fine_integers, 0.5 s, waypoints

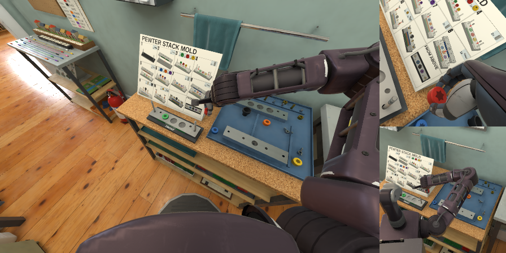R 465 -90 131, 0 0 -100, 100 1 0, 25, tips 13 20 104, 20 58 105, 5 57 105, -8 35 48, -18 35 43. Base. Camera 123 -5 510, 57 -2 -82, -3 -100 0
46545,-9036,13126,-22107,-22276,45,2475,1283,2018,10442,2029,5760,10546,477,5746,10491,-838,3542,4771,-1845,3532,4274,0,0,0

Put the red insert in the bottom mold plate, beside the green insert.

48774,2340,9343,-22390,-21980,-105,976,1498,3833,9934,1885,4727,10248,533,4928,10211,-850,3480,4837,-1793,3450,4327,3,9,3
